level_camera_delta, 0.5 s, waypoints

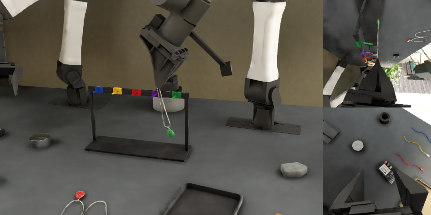R -430 290 934, 17 81 -57, -86 -15 -48, 75. L -7 227 769, -59 79 16, -36 -7 -93, 0. Camera 409, -1 34 94, 100 2 0

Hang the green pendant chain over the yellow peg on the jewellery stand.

L411483527499500496500
